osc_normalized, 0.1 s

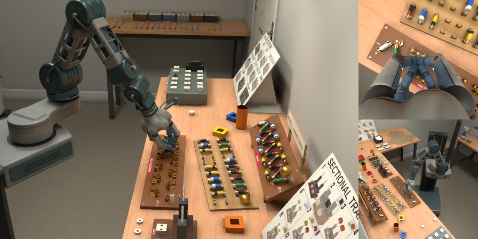R 415 -302 55, 41 -18 -89, -86 -41 -32, 5, tips 0 -12 157, 11 0 156, 0 12 157, -11 0 156. Base. Camera -587 -1161 794, 70 57 -44, 64 -77 1

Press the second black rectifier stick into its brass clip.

[0.003, 0.000, -0.022, 0.000, 0.000, 0.000, 1.00, 0.000, 0.000, 0.000, 0.000, 0.000, 0.000, 0.000, 0.000, 0.000, 0.000, 0.000, 0.000, 0.000, 0.000, 0.000]
